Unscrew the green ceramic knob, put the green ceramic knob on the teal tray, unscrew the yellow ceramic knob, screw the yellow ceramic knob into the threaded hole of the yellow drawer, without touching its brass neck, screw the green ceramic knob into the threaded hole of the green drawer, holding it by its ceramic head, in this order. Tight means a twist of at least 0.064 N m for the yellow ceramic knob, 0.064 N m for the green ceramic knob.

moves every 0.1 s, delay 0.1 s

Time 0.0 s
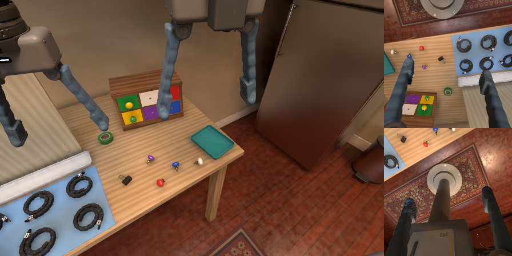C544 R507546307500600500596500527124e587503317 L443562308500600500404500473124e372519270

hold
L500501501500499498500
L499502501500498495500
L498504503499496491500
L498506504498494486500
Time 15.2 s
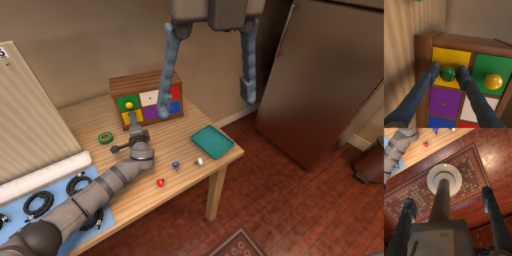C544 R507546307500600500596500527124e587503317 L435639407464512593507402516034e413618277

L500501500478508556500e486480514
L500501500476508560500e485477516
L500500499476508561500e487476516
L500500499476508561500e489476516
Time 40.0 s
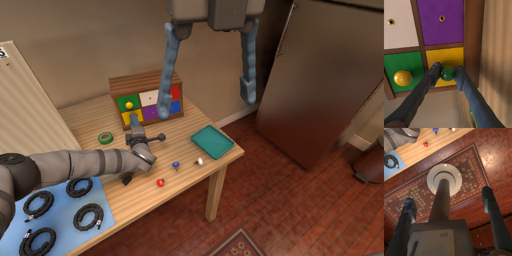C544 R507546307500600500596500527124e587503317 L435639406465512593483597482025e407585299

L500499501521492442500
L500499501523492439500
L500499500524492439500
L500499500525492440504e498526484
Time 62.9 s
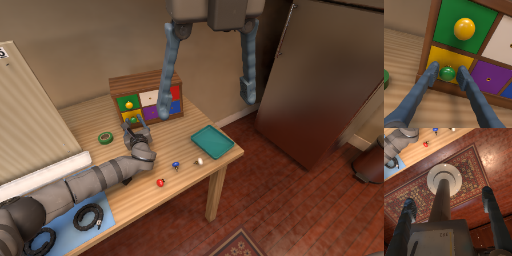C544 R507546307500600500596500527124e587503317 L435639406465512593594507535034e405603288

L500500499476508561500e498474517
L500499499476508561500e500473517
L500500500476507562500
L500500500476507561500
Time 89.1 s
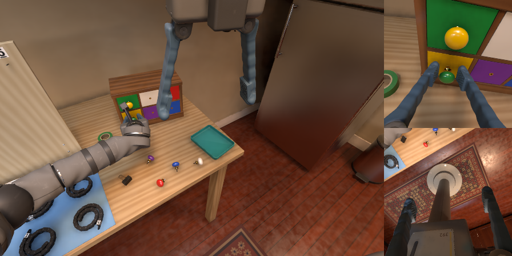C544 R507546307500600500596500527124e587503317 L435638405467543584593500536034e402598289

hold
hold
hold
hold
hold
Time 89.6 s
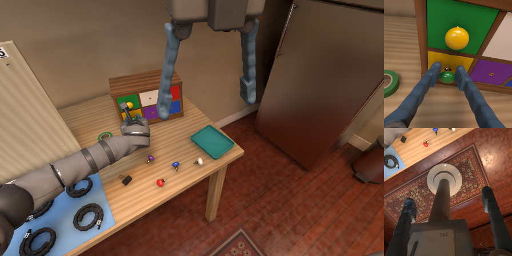C544 R507546307500600500596500527124e587503317 L435638405467543584593500536026e402598289

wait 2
L500500499500500500490
L501500499
L501500497
L502500496
L502500494
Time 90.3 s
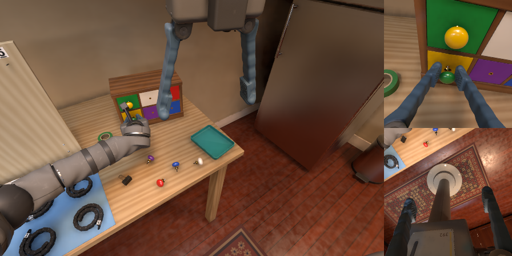C544 R507546307500600500596500527124e587503317 L436638405467543584593500536025e401598289

L503500492
L503500492
L503500492
hold
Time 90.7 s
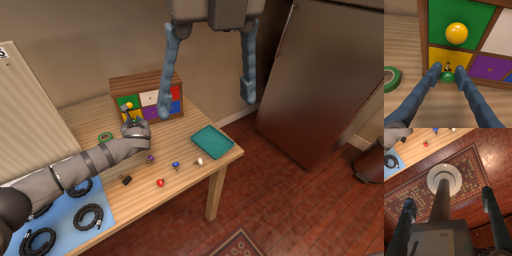C544 R507546307500600500596500527124e587503317 L437638402467543584593500536025e401599288

hold
hold
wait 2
L503495493
L508490487500501500500
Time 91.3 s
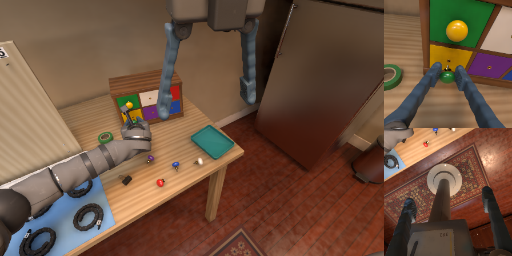C544 R507546307500600500596500527124e587503317 L437638401467543584593500536025e400600287

L520487481498503500500e496499498
L533487480497505500500
L548491484494509500500
L558496490492511499500
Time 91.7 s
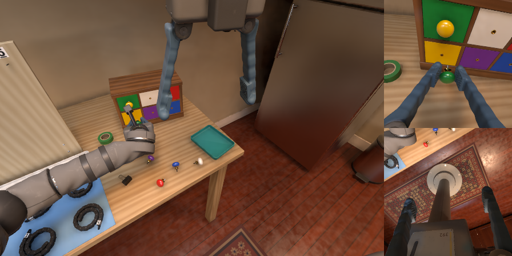C544 R507546307500600500596500527124e587503317 L445634395471545585595500532025e399600286

L564500494491513499500
L566501495491514499500
L566501495491514500500
L566501495491514500500
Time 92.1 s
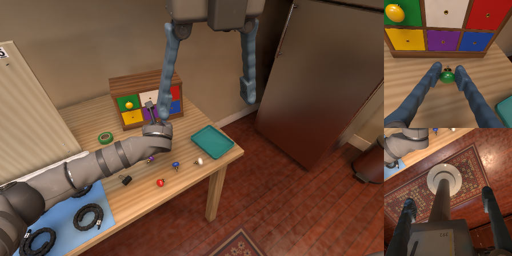C544 R507546307500600500596500527124e587503317 L471634392487555582599503514025e410599293

L567501495491514499500
L566500494491514499500
L566501494491514499500
L566501494491514499500
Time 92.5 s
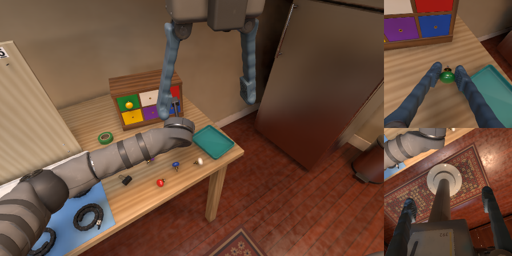C544 R507546307500600500596500527124e587503317 L492634390499563578600503499025e419597297

L566501494492514499500
L563502494492513499500
L551509493493511499500
L538517493495508499500
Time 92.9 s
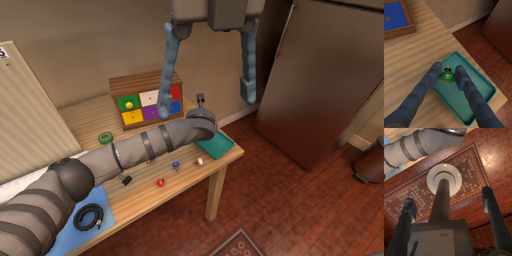C544 R507546307500600500596500527124e587502317 L516635388511571570598501482025e433592302

L520521494497505499500
L509519495
L501513497
hold
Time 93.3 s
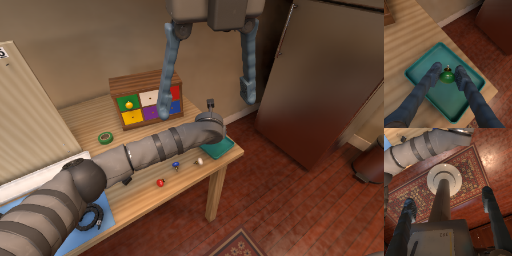C544 R507546307500600500596500527124e587503317 L523642386516573566597500477025e440593302

hold
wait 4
L499500501
hold
hold
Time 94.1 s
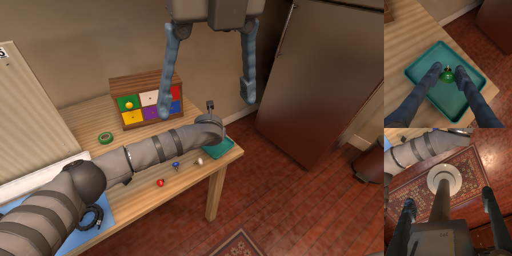C544 R507546307500600500596500527124e587503317 L523642386516573566597500477025e440594301

L500500500
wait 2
L500505500500501500500
L500510500
L500517500500502500500
L500521499500502499500
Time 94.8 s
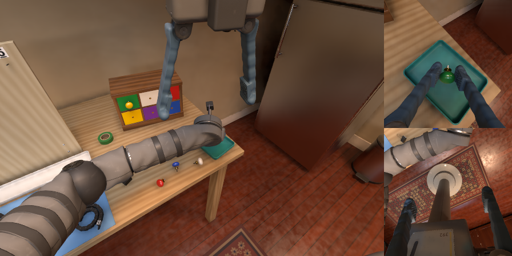C544 R507546307500600500596500527124e587503317 L523644386516573566597500476025e440594301

L500520499
L500516499
L501509500500501500500
L500506500500501500513
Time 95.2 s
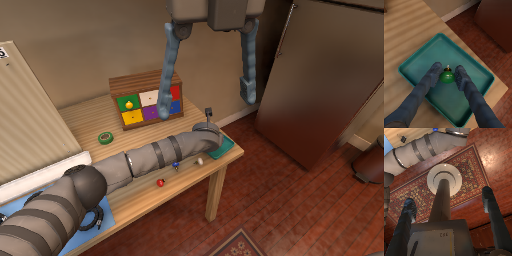C544 R507546307500600500596500527124e587503317 L523651386518573566597499474025e440597300

hold
hold
hold
hold
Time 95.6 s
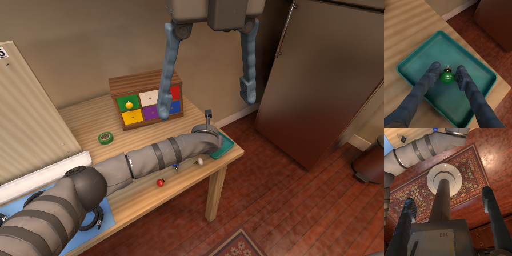C544 R507546307500600500596500527124e587503317 L523652386519573566596499473038e440597299

hold
hold
hold
L500494500
L500487500500500500504
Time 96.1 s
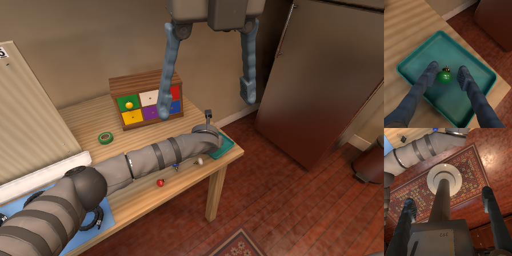C544 R507546307500600500596500527124e587503317 L523652386519573565596499473038e440597299

L500473500
L498462500500499500500
L490457500503497500500
L478461500506495500500
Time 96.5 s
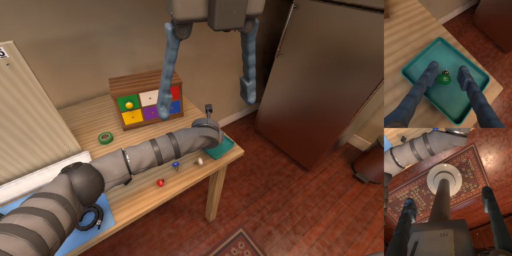C544 R507546307500600500596500527124e587503317 L522644386519573566596499474040e438594301

L462470502511492500500
L450479503515489500500
L442486503517487500500
L439487503518486500500
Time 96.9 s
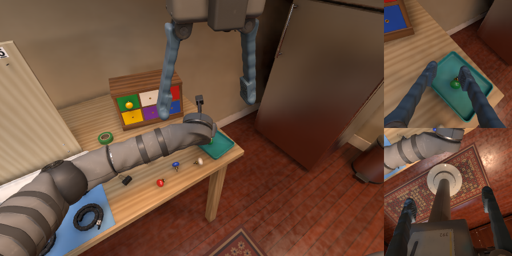C544 R507546307500600500596500527124e587503317 L508631386511563577599502484042e424595299

L438488503518486500500
L438488503519486500500
L438488502519486501500
L438487502519486501500
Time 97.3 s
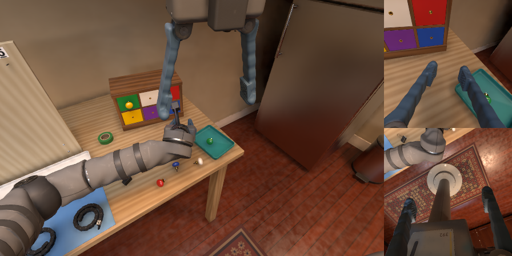C544 R507546307500600500596500527124e587503317 L486627387497544590600503502042e411601292

L438487502519486500500e474511480
L438488502519486500500e476509481
L438487502519486500500e479508482
L439488502518486500500e483508483
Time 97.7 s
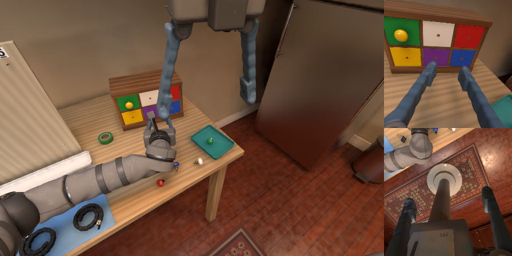C544 R507546307500600500596500527124e587503317 L466622388483525595598501517042e404604286

L442488506517487500500e487505487
L448490511514489501500
L463493516510492500500
L477496518
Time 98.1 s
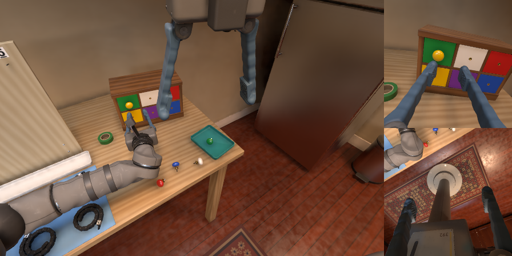C544 R507546307500600500596500526124e587503317 L443618391467503594594495534042e398605281

L490498513
L496500506
hold
hold
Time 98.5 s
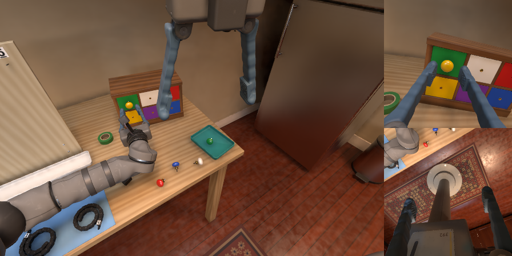C544 R507546307500600500596500527124e587503317 L439617395464501593593494536042e398604282

L499501503
L497502507
L495504512
L494505516
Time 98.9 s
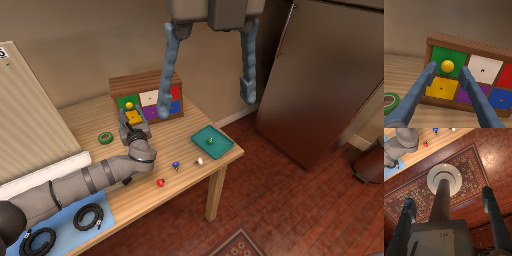C544 R507546307500600500596500527124e587503317 L438618397464501593593494536042e398604283

L494504518
L494503518
L494502516
L495501514
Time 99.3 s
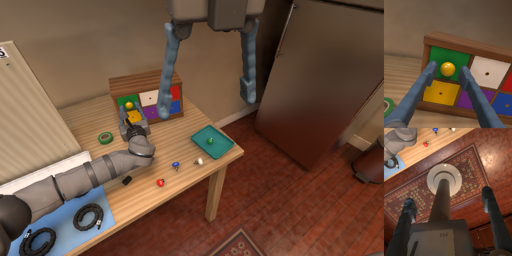C544 R507546307500600500596500527124e587503317 L436619403464501593593494536042e400603285

L496499510
L498499507
L499500504
hold
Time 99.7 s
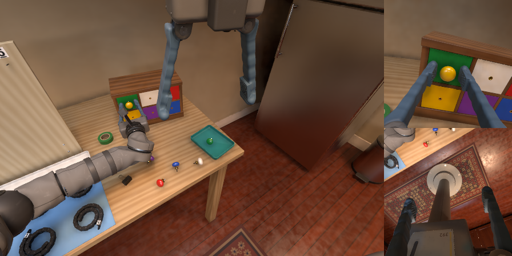C544 R507546307500600500596500527124e587503317 L435619407464501593593494536042e402601287

hold
L500500500500500500477
hold
hold
hold
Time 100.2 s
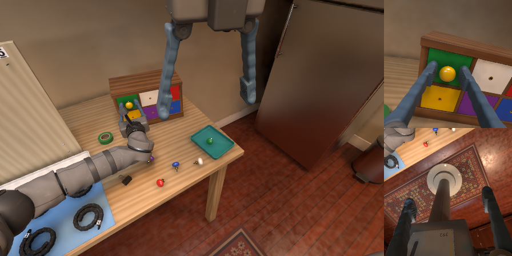C544 R507546307500600500596500527124e587503317 L435619407464501593593494536025e402601287

hold
hold
L500500500500500500493
L500500500500500500504
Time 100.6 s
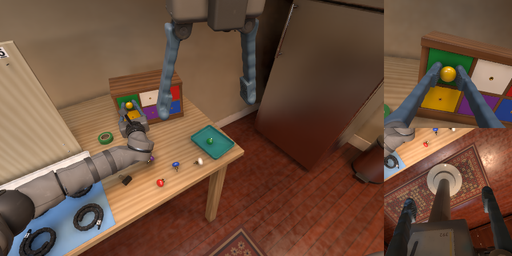C544 R507546307500600500596500527124e587503317 L435619407464501593593494536024e402601287

hold
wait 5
L500500500508500479500e502506496
L500500501516500459500e505515491
L500500501522500444500e508522487
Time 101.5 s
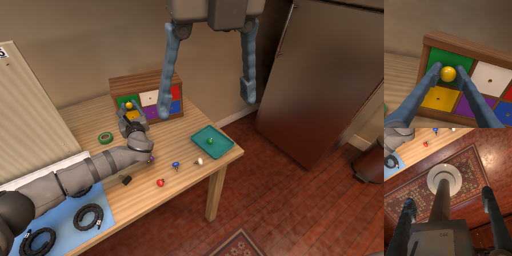C544 R507546307500600500596500527124e587503317 L435619407464501593591479535024e402601287

L500500501523500441500e510524486
L500500501523500440500e512524486
L500500501523500440500e514524486
L500500501523500440500e516523486
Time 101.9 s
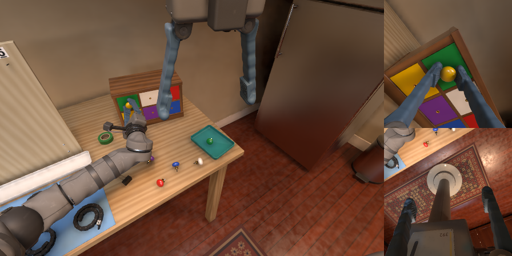C544 R507546307500600500596500527124e587503317 L435619407465500594551416519024e405610282

L500500501522500440500e517522486
L500500501522500440500e519521487
L500500501522500440500e521520487
L500500501522500440500e523519487
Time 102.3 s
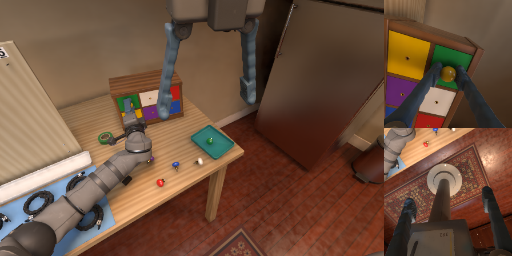C544 R507546307500600500596500526124e587503317 L435619407465500594469406489024e413620275

L500500501521500444500e523517488
L500500501515500460500e517512492
L500500501508500479511e509506497
L500500501503500492500e503501499
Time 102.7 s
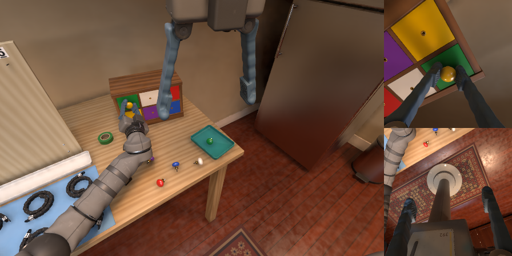C544 R507546307500600500596500526124e587503317 L435619407465500594427437473023e418624272

hold
hold
hold
hold
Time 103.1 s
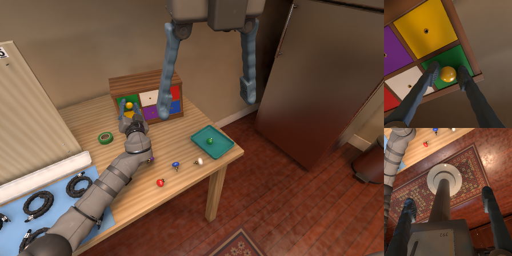C544 R507546307500600500596500527124e587503317 L435619407465499594425441472035e419625272

L500500499498500504500
L500500499491500522500
L500500500484500542500
L500501500479500556500e478482513
L500500500477500561500e477479515
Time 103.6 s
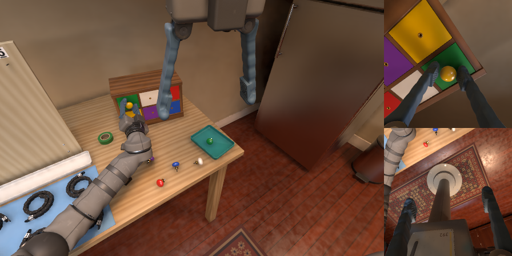C544 R507546307500600500596500527124e587503317 L435619407465500594441422478035e417623273

L499500500476500562500e478477515
L500500500476500562500e481477515
L500500500476500562500e483476515
L500500500476500561500e485476515
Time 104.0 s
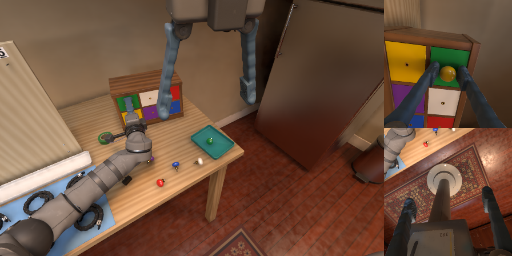C544 R507546307500600500596500527124e587503317 L435619407465500594513401505035e409615278

L500500500476500561500e487475516
L499500500476500561500e489474516
L499500500476500562500e490474516
L499500500476500562500e492474516
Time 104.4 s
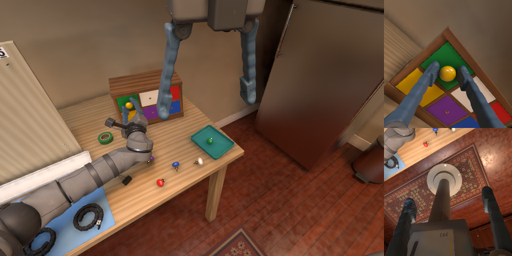C544 R507546307500600500596500527124e587503317 L435619407465501594582453531035e402604285

L500500500476500561500e494473516
L500500500477500561500e496473516
L500500500476500561500e498472516
L500500500476500561500e499472515
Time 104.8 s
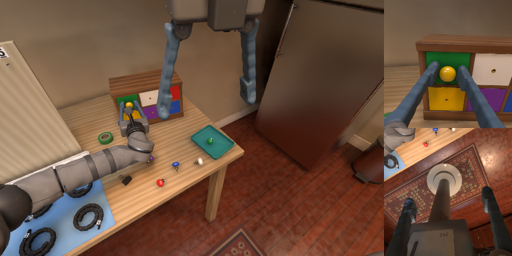C544 R507546307500600500596500527124e587503317 L435619407464500593591523535035e401597289

L500500501476500561500e501471516
L500500500476500561500e503471515
L500500500476500562500e505471515
L500500500476500562500e507471515
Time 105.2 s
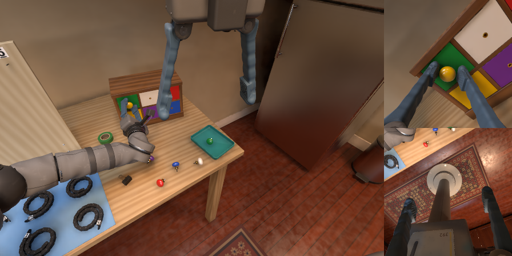C544 R507546307500600500596500527124e587503317 L435619407464500593536592514035e401584296

L500500500476499561500e509470515
L500499500476499561500
L500499500476499561500
L500500500477500558500
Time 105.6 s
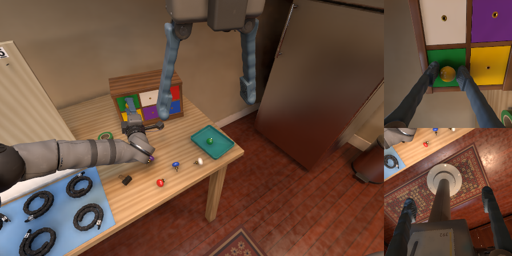C544 R507546307500600500596500527124e587503317 L435619407464499593460591486035e405573301

L500500500484500540500
hold
L500500500
L500500500500499500484
